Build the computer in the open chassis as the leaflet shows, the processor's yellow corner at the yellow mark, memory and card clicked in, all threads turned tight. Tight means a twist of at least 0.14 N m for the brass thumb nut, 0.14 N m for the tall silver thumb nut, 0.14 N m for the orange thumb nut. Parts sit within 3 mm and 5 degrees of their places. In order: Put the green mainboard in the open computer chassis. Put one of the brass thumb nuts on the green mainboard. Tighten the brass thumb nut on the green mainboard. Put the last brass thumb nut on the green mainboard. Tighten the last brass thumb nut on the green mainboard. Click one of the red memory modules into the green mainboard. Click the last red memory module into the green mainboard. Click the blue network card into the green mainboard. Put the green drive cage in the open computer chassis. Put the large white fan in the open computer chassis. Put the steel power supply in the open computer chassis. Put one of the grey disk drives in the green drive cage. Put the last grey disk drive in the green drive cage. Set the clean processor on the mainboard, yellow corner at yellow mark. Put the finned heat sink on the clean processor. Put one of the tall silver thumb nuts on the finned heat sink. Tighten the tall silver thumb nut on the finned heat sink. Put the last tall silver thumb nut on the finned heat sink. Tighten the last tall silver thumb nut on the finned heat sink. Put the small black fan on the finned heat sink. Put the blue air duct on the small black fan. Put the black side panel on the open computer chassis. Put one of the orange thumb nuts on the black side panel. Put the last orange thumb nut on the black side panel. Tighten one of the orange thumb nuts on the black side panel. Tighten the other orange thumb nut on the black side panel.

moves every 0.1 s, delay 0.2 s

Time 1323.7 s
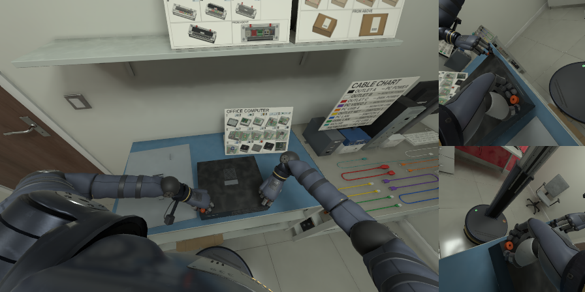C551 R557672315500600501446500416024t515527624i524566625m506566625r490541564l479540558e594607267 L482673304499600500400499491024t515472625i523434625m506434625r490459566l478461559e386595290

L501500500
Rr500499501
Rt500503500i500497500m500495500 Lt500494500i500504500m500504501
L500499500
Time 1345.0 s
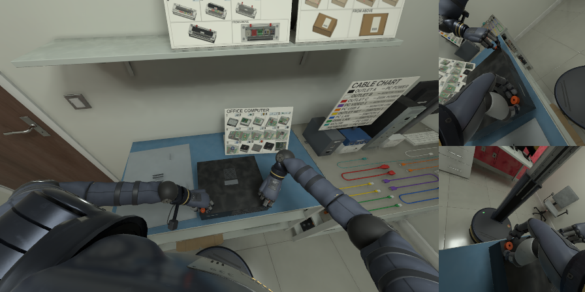C551 R557673315500600500450500413017t515530624i524563626m506563625r490540566l479540559e594606269 L482673304500600500401500485019t515470625i524436626m506438626r490460566l479461560e385596287

R500500499500517500500t501507498i499497499m500498499r500500499l500500499 L500500500500517500500t501490497i499505498m500504498r500500499l500500499
R500500499500532500500t502516495i499493497m500494497r500500497l500500497 L500500500500532500500t502479493i498509497m500509496r500500497l501500497
R501500500500539500500t502518494i499492497m500493497l501500497 L501500501500539500500t504470487i498514495m499514493
R500500499500544500500t503519493i499491497m500493497r500500497 L501500500500544500500t504464481i497518492m499517491r500500497l501499497
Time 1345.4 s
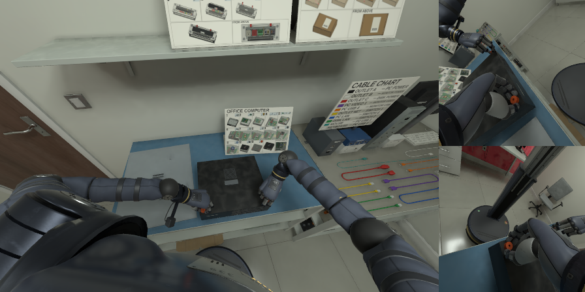C551 R557673315500600500430501428013t514532624i524560625m506560624r490540565l478540558e597608264 L482673304500600500400500510013t515467624i523439625m506441624r490460565l479461558e387593294

R499500499500548500500t504520492i498490496m499493497r500500497l501501498 L501499499499548500500t503466482m499515492r500500497l501499497
R499500499500552500500t504521492i497489496l500500498e519510455 L501499499499552500500t502467483i497519492r500500497
R499500499500556501500t505521492m499493497r500500497l500500498 L501499498499557500500t501468485m500514493r500500497l500500498
R499500499501558501500r500500497l500500498 L501499498500559500500t500471487i499519493m501513494r500500497l500500498
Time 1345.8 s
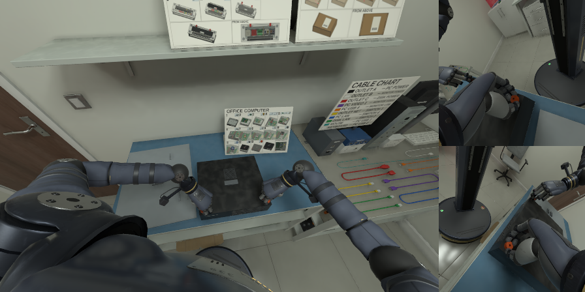C551 R557673315501600499400501491010t514534623i524559625m506558623r490540561l479540555e605613248 L482673304500600500430500572010t517465623i522438625m505443624r490460561l479460555e397596305

R498499499501556500500e497518450 L501499498500557500500t499473488i498517494m501511495l500500498
R498499499501555500500r500501498l500501498e482524453 L500499499500555501500t497477491i498512496m500509496r500499498l500499498
R498500500501555500500 L499500499500555501500t497481493i497509497m500507497
R498500500501555500500e458529465 L499500499500555501500t496486495i499507497m500505497
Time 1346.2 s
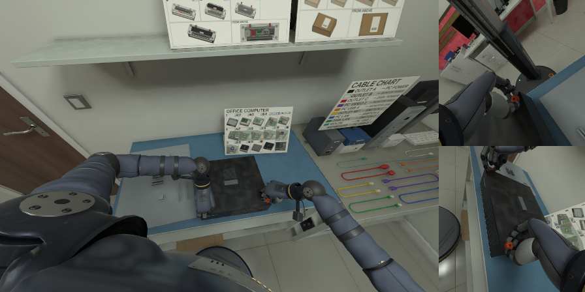C551 R557673315500600499427501568010t514534623i523560625m505558623r491540558l479540553e604620227 L482673304501600500507500600010t517466624i524439625m506442624r491460558l479460552e414601316

R498499501501556500500r499501499l500501499 L499500500500556501500t496489496i499506498m500503498r499499499l500499499
R498499501500552499500 L499500500500552501500
R498499501500532499500 L499499500500532501500t498486496i498508498m500506498r499499499
Rr500502499 Lt499480492i498511496m500509496r500498499
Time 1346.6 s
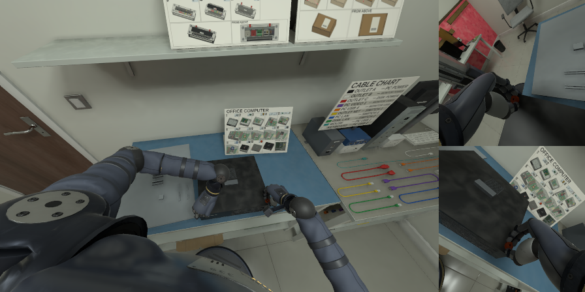C551 R557673315499600500498500600010t514534623i523560625m505558623r490541557l478542552e582633215 L482673304501600500577500564012t515466624i524439625m506441624r490459557l478459551e430602323

R499499501 Lt500476490i498513495m500510495
Lt500477491i498512496m500509496
Rt504515495i499492498m500495498 Lt500484494i499508497m500506497
Rt501504499i500498500m500499500r500499500 Lt500496499i499502499m500502499
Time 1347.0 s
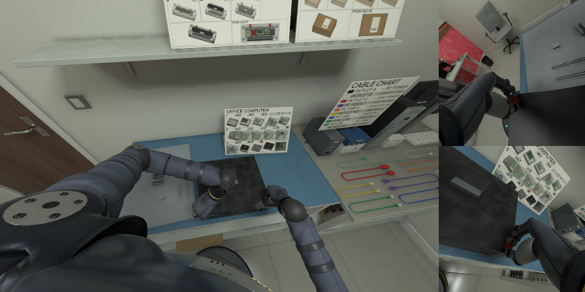C551 R557673315499600500508500600010t514534623i523560625m505558623r490543556l478542551e579634214 L482673304500600499583500556011t515466624i524440625m506442625r490457556l478458551e431602323

R499499501500495500500t500499500i500501500m500501500 L499500500501495500500t500501500i500499500m500499500r500501500e500493505
R498500501500476500500t500498500i500502500m500502500 L500500500501476500500t500502500i500498500m500498500
R498500501500457500500t500497500i500504500m500504500 L500500501500458500500t500503500i500497500m500496500e475495495
R499500500500449500500i500503500 L500500501499449499500t500503500i500496500m500497500
R501500500500448500500e548470530 L499500501500447499500i500498500m500497500e460501482
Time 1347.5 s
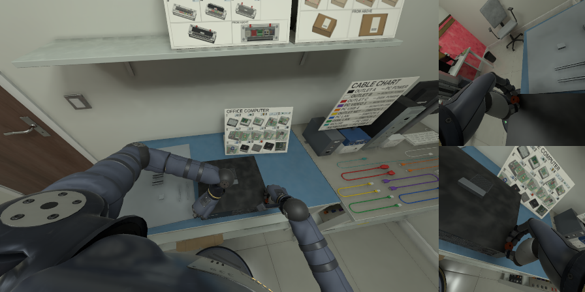C551 R557673315500600500484500599015t513531624i523561625m505560624r490542556l478542551e591629217 L482673304500600500567500574016t515469624i524438625m506439625r490458556l478458551e427601323

R501500500500448501500 L499500500500447500500i500499500m500497500r500501502l500501501
R500499500499447501500t500499500i500501500m500501500r500499502l500499502e518480539 L499500499500447500500t500501500i500499500m500497500r500501504l500502505
R501499500500447501500t501499500m500502500r500498503l501498502 L500500500500447499500l500501504
R499499500500452501500i500502500m501502501r500499506l501498503 L500500500500452499500r500501506l500501503
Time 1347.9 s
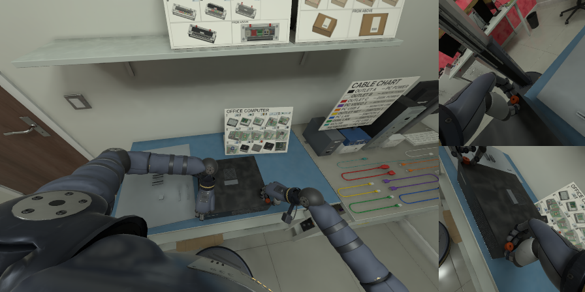C551 R557673315501600500419501559019t514529624i523564625m505563624r490542556l478542551e607618232 L482673304499600500496500600021t515472624i524435625m506436625r490459557l478459551e411600315

R500499500500471501500m501502501l501498503 L499499500500471499500l500500502
Rt501499500r500499503l500499505 L500499500r500500504
R500501499499498500500m500501500r500500502 Lr500500502l501500502
Rr500500502 Lr500500502
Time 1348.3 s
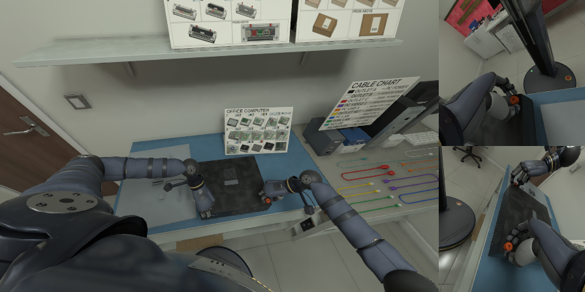C551 R557673315500600501400500508022t514528624i523566625m506565625r490540562l479539555e606615242 L482673304500600500444500583023t515472624i524434625m506434625r490460563l478460556e401597308

Rr500500502l500500502 Ll500500502
Rr500500502 Ll500500502
Rr500500502 Li500499500
Rt500503500i500496500m500496500 Lt500496500i500503500m500504500
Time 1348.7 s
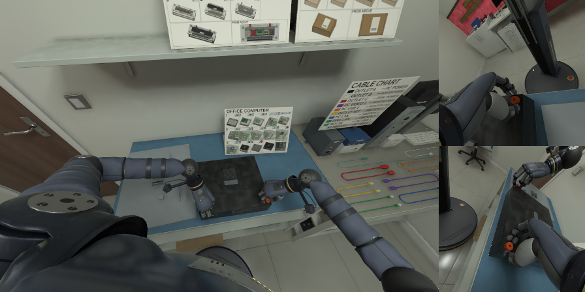C551 R557673315500600500400500508023t515527624i523566625m506566625r490540564l478539559e605615243 L482673304500600500444500583023t515472624i524434625m506434625r490460566l478460558e400597308

L500500500500499500500
Ri500496500m500496500 Lt500496500m500504500
Rt500503500i500496500m500496500 L500500500500500500500t500496500i500504500m500504500
R500500500500514500500 L499500500500514500500t500501500
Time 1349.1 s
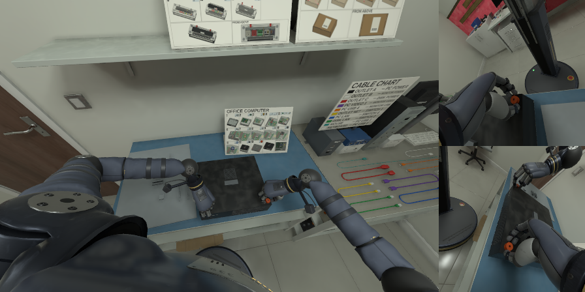C551 R557673315500600500400500508018t515530624i523563625m506562625r490540566l478539560e606615243 L482673304500600500444500583017t515469624i524437625m506438625r490460566l478460559e400597308

R500500500500535500500t500501500i500499500m501500500 L500500500500535500500t501489497i499504499m500504498r500500499
R500500499500548500500t501511497i499496498m500497498r500500498l501501498 L501500499500548500500t503475490i498511496m499510495r500500497l500500498
R500500499500552500500t503520493i499492496m500493496r500500497 L500500499500552500500t503470486i498513494m499512493l501500497e540506523
R499499499501553500500t504523491i498490496m499490495l501500497e482520461 L499499499500552500500i498514494m500512494r500500497
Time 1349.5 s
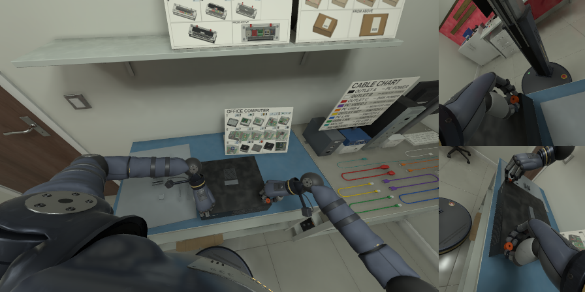C551 R557673315500600499408501540015t514530624i524560625m506560625r490540566l478539560e607617233 L482673304501600500474500597012t516467624i524439625m506441624r490460565l478460559e410600313

R498499500501552500500r500500497l501500497 L499499499500553501500t501469485i497515494m500512494r500500497l501499498
R498498500501552500500i498488496m499490496r500500497 L498499499501553501500i497516494m500513493r500500497l500500498
R498498500501553499500r500500497l500500498 L498499499501552501500t499470486m500512494r500500497l500500498
R498498500501540499500r500500497l500500498 L497499500500538501500t497473487i498515494m501510495r500500497l500500498
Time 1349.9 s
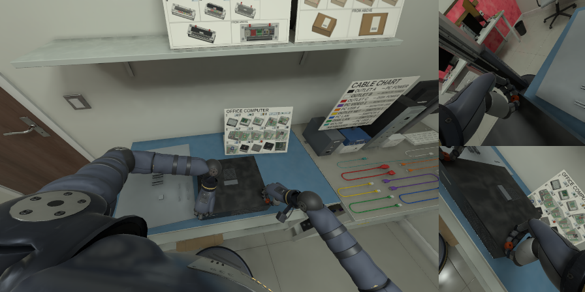C551 R557673315499600499463501593011t514533623i523560624m506559624r490540562l479539556e594627218 L482673304501600500550500586009t519464623i524439625m505442624r490460561l479460556e425602321

R498498501500519499500 L497499501500517500500t495475489i498514495m501508496l500499498
Rr500501497l500501498 L497499502500504500500t492478490i498513495m501506497r500499498l500499498
L497499502t491480491i498512495m500504497l500499498
Rt506520493m500492496 Lt493483493i498511496m500503498
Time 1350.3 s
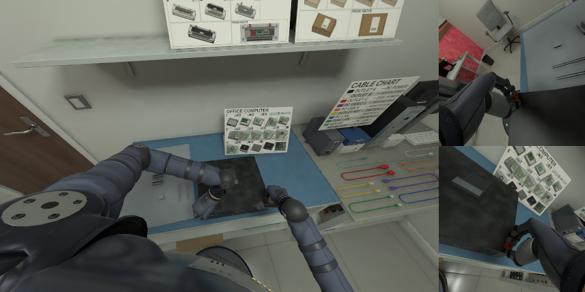C551 R557673315499600500508500600010t512534623i524559625m506558624r491540559l479539554e582633215 L482673303501600499583500556009t522464623i524438625m505444624r491460558l479459553e432602324

Rt503510497i499495498m500496498r499500500 Lt496491497i499505498m500502499
Rt500500499i500501500m500501500r500499501l500499501 Lt502500500i500501500m501500500r500501501l500500501
R498499501500486500500t500499500i500502500m500502500 L497499501501486500500t502501500i500499500m500498500
R498499501500465500500t500498500i500503500m500503500 L497499501501465500500t501502500i500497500m500497500
R498499500500452500500t500498500i500504500m500503500 L498500502500451500500t500502500i500496500m500496500
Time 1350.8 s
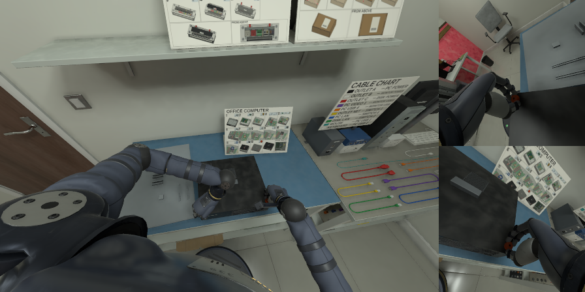C551 R557673315500600500505500600013t512531623i524560625m506559624r490540558l479540553e585632216 L482673303500600499582500557012t522467624i524437625m505443624r491460558l478459552e431602323

R500500500500448500500i500503500e550469526 L499500501500447500500t500502499i500498500
R501500500500448501500t500499500 L499500500500446500500i500501500m500498500
R502500500499448501500e524477536 L500500500500446500500t499502500i500501500m500497500r500500501l500501501e459492483
R502500500499448500500 L500500501500446499500t496502501m501497501r500500503l500500502
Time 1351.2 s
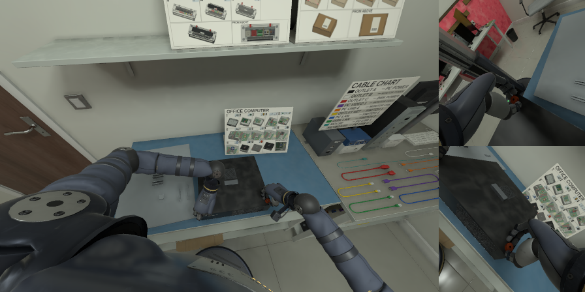C551 R556673315501600500439501580019t512529623i524564625m506562624r491540558l478539553e605620226 L482673304500600500526500596018t522469623i524434625m505439624r491460558l478459553e417602317

R500500500500447501500t501500500i500501500m500502500r500500502l500500502 L500499501500446499500t495502501i500499500m501497501r500500504l501502505
R500499500500460501500t502500501i500502501m500503501r500500503 L500499501500459499500t496502501m501498501r500500502
R499499500499482501500r500499503 L500499500500480499500t497501500r500500502l500500503
Rt502499501m501502501r500500502l500500502 Lt498501500m500499500r499500502l500500502
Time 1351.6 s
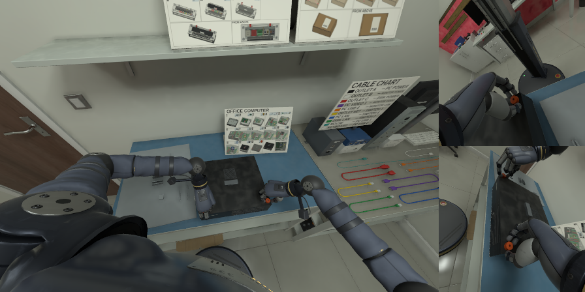C551 R557673315501600501401500517021t513528623i524564625m506563624r491540560l478539554e607614242 L482673304499600500453500588022t517472624i524435625m506435625r491460562l479460556e402598309

Rr500500502 Lm500499500l500500502
R501500499500500500500i499500500r500500502 Lr500500502
Rr500500502l501500502 Lr500500502
L499500501
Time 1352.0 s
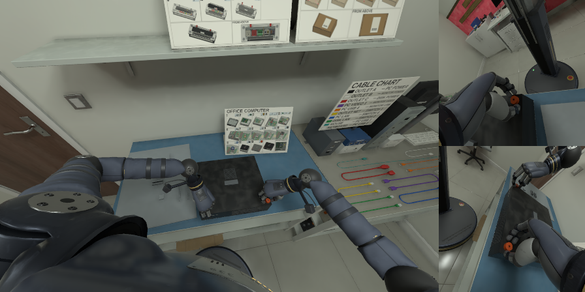C551 R557673315500600500400500508024t515527624i524566626m506566625r491539563l478539557e607614243 L482673304500600500444500583024t515473624i524434625m506434625r490460564l479461559e400597308

Rr499500502 L499500501
Rr499501501l500500502 Lr500499501
Rr500501501
Rr500501501
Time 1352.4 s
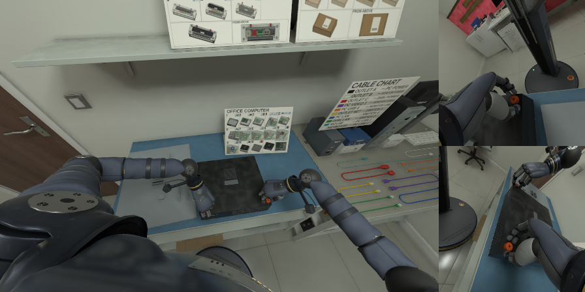C551 R557672315500600500400500508024t515527625i523566626m507566625r490539565l479539558e607613243 L482673304500600500444500583024t515473624i524434625m506434625r490460565l479461559e400597308

hold
R500500500t500506500i500494500m500495500 Lt500496500i500503500m500505500
hold
R500500500500499500500m500495500 Lt500496500m500505500
Rt500504499i500499499m500499499 Lt500497500i500503500m500503500
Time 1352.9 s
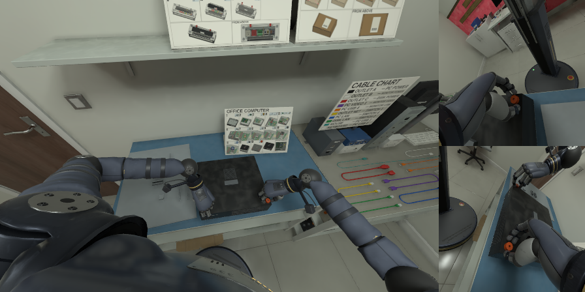C551 R557673315500600500400500508019t515529625i523563626m507563626r490540566l479539560e607614243 L482673304500600500444500583020t515471624i524436625m506436625r490460566l479461559e400597308

R499500500500505500500t501511497i499496498m499497498r500500498l500500498 L500500500500505500500t500497500i500503500
R500501500500524500500t502517494i499493497m499494496r500500497 L500500500500523500500i500503500
R500500500500543500500t502521492i499491497m499492496l501500497 L500500500500542500500t501487496i499505498m500507497r500500498l500500499
R499500500500551500500t503523491i498490497m500492497r500500497 L500500500500551500500t502475490i498511496m499513494r500500497l501500497
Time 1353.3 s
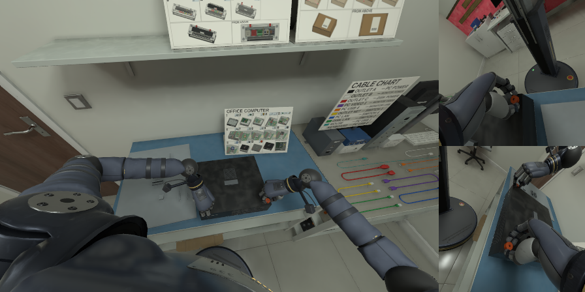C551 R557673315501600500401501515013t515532624i523560625m506560624r490540565l479539559e608614240 L482673304500600500450500587015t515468624i524438625m506439625r490460566l479461559e403598310

R499499500501553500500m500492497r500500497l501501497e490517461 L500500500500552501500t502474488i498512495e541506522
R499499501501553500500t507522491i498489496m500490496 L499500500500552501500t499477491i498512496r500500497l501499497
R498499501501553500500r500500497l500500498 L498499500500553501500t496476490i498514495m500510495r500500497l501500498
R499499502501553499500t509521492l500500498e446533474 L497499500500553501500t493474488i498517494m500510495l500500498
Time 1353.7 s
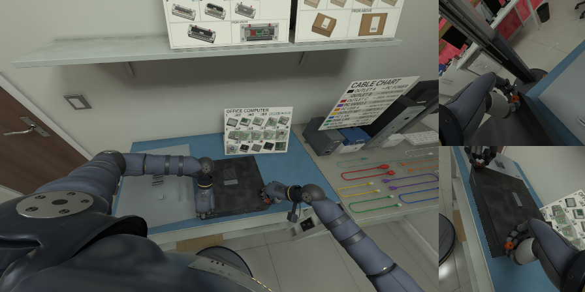C551 R557673315500600499438501578010t511535623i524559625m506560624r490540561l479540556e603621224 L482673304501600500522500597009t522464623i524438625m505443624r490460563l479461557e419602319

R500499502501549499500t510520493i497491497m499490496r500501497l500500498 L496499501500547501500t491474488m501507496r500500497l500500498e530493515
R500499501501530499500t512519493i497492497m499491496l500501498 L496499502500528501500t490479491i497514495m501504498l500500498e517492511
R498499501500511499500t512517494m500494497l500501498 Lt487484493i497511496m501500499r500499497l500499498
Rt513515495i498493497m500496498r500501499 L495498503501501500500t485488495i498510497m501497501l500499498
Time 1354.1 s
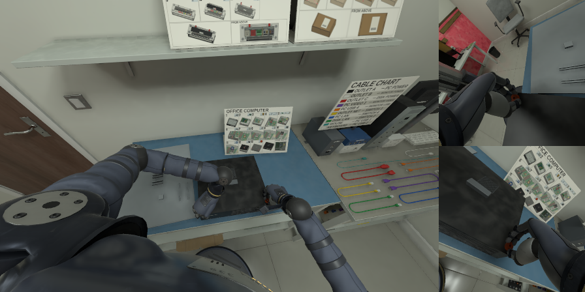C551 R557673315499600500504500600008t508535623i524558625m506558624r490540558l479540553e584632215 L483673304500600499581500559004t525462623i525437625m505448623r490460560l479460554e432601325

Rt514513496i498493498l500501499 Lt485491496i499509497m501496501r500499498
Rt514512496i498494498m500497499r499501499 Lt487492497i500508498m501495501r499499498l500499498
Rt510509498i499496498m500498499 Lt488493498
R498499501t502503500i500498500m500499500r500499500 Li499510497r499499499
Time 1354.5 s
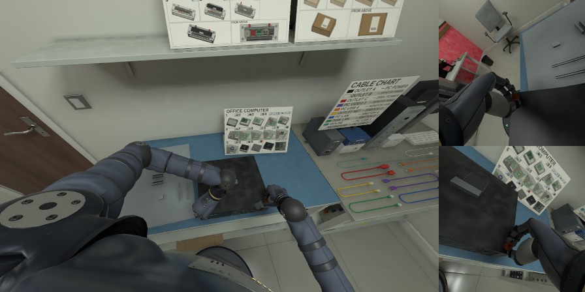C551 R557673315500600500508500600008t509535623i524559625m506557623r490542557l478541551e583632216 L482673304501600500583500556007t522463623i524436625m505448623r490459557l479459552e432600325

R498499501500495500500t499499500i500501500m500501500r501499501l500499500 Lt489491497i498511497r500498499
R497499501500476500500t500498500i500502500m500502500 Lt497492497i498510497
R497500501500457500500t501497500i500503500m500504500 Lt499491497i498510497m501498502
R498500500500449500500t501497500i500504500m500504500 Lt500492497m501497502
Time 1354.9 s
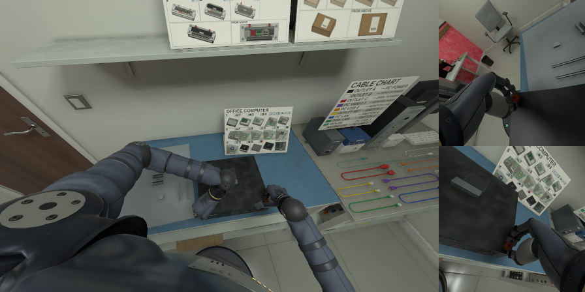C551 R557673315500600500500500600011t508533623i524560625m506558624r491541557l478541551e589630217 L483673304501600499583500556007t512464623i524437625m505446623r490457556l478458551e432600325

R500500500500448500500m500503500 Lt500492498
R501500501499448500500e530472535 Lt500493498i499507498
R501500502499448501500t503498500i500501500m500502500r499500503l501499503 Lm501496502
R499500501499448501500t504498501i500501500m500502501r499499504 Lt501494498i499506498
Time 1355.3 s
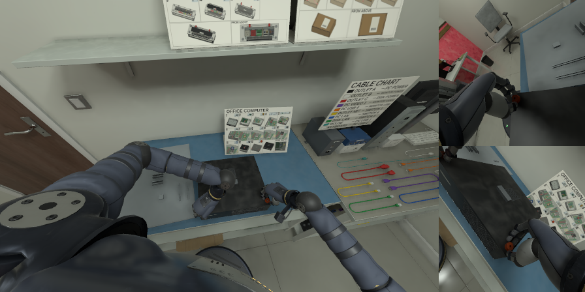C551 R556673315501600500432501573019t509530623i524564625m506563624r491541557l478541551e608617230 L482673304500600499583500556008t512465624i524438625m506447623r490457555l478458551e432600325

R499499501500453501500t505498501i500501500m500502501 Lt501496499i500506499m501495502r500500501l500500501
R498499501500471501500i500501500m500502501r500498503l500499505 Li500505499r500501502
Rr500500502 Lt501497499r500501502l501501502
Rt501500500i500501500r500500502 Li499504499r500501502l501501502
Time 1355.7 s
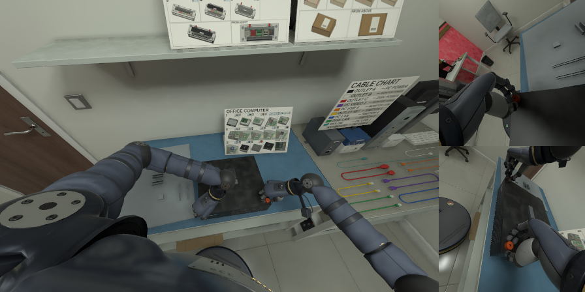C551 R557673315500600501401500512022t513528624i524565625m506565625r490540561l479540554e608612244 L482673303501600499583500556008t513465624i524437626m506447624r490457556l478458551e432600325

Rr500500502l501500502 Lt502498500r500501503l501501503
Rr500500502 Lt502499500r500501503
Lr500501503l500501502
R499500502r500501501 Li499503499l500500502
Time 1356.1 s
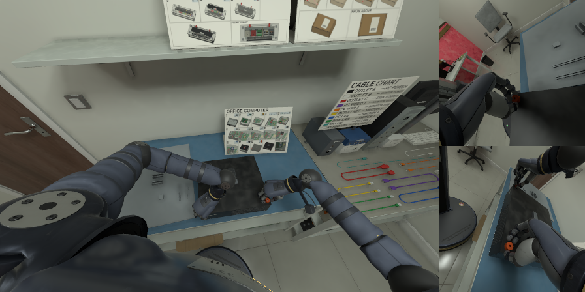C551 R557673315500600500400500508023t514528624i524566625m506566625r490539564l479539559e608612244 L482673304501600499583500556009t514466624i524437626m506446624r490458559l479460554e432600325

Rr500501501 Lr500500502l500500502
R498500502 Lt501499500
Li500503499r500500502
Lt501498500
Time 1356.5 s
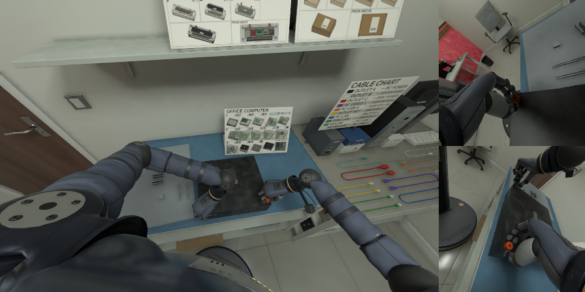C551 R557673315500600500400500508023t514528624i524566625m506566625r490540565l479539559e607612245 L482673303501600499583500556010t514466624i524437626m506446624r490459562l478460556e432600325

Rt501501500
Rt501505500i500496500m500495500
R499500501500499500500 Lt502499500l501501501
Rt500504500i500496500
R499500501t499500500m500499500
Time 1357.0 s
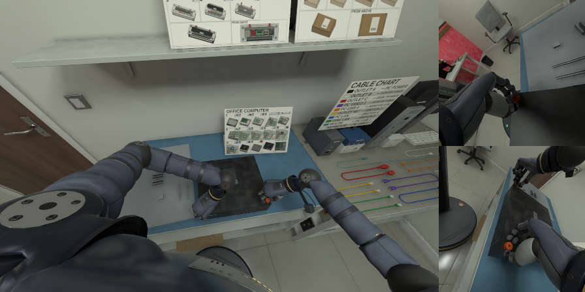C551 R557673316500600500400500508019t515530624i524564625m506564625r490540566l479539559e607612245 L482673303501600499583500556010t514466624i524437626m506446624r490459564l478460557e432600325

R499500501499514499500t500506498i499498499m500498499
R499500501499535499500t501516495i498494498m500494497r500500497l500500498
R499500500500548500500t502517494i498493498m500493497
R498500500501550500500t503516495i499492498r500500497l501500497e498513461 Lt501499500r500500501l500500501
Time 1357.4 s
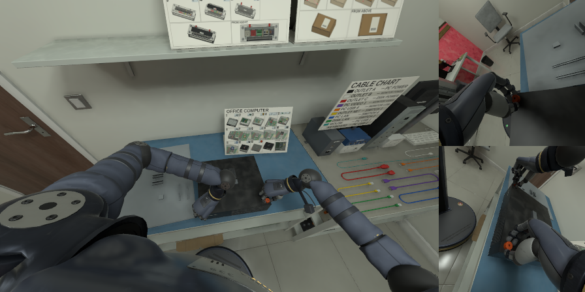C551 R557673315501600499403501523014t515532624i524562625m506560625r490540566l479539559e609613239 L482673303501600499583500556010t515466625i524437626m506446624r490459564l479461558e432600325

R497500501501550500500t506519493i499491497m500492497r500500497l501501497
R497499502501552500500t508520492i498490496m500491496e472527466
R497499502501553500500t511520492r500500497l500500498
R497499502500553500500t514520493i498492497r500500497l500500498
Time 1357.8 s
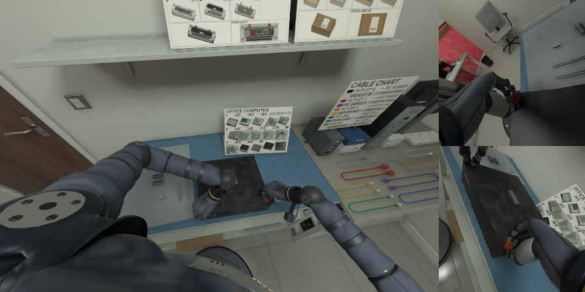C551 R557673315500600499444501583008t508536623i524559624m506558624r490540561l479540556e603621224 L482673304500600499583500556010t515466625i524437626m506446624r490459565l479461558e432600325

R498499502500542499500t516519493l500500498
R496498501500521499500t510520493i498490497m499493497r500501498l500501498
Lt501500499
Rt510516495i498491498m500496499r500501498l500501498
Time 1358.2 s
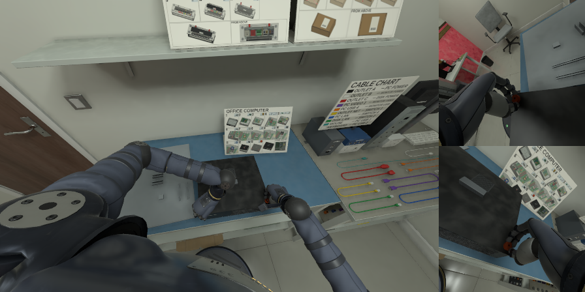C551 R557673315499600500506500600004t507538622i524559624m506554622r490540558l479540553e586631217 L482673304500600499583500556010t515466625i524437626m506446624r490459565l479461559e432600325

Rt511511497i499493498m500498500r499501499
R496499501500500500500t511509498i499495498m500499500l500501500 Lt501497500i499505499
Rt510501500i499500499m500505501r500499502l501499502 Lt500493499m500499500r500500499l500500499
R495499502500488500500t509492502i500505500m500510502r500499505l501498506 Lt501489497i499508498m500501499r500500497l500500497
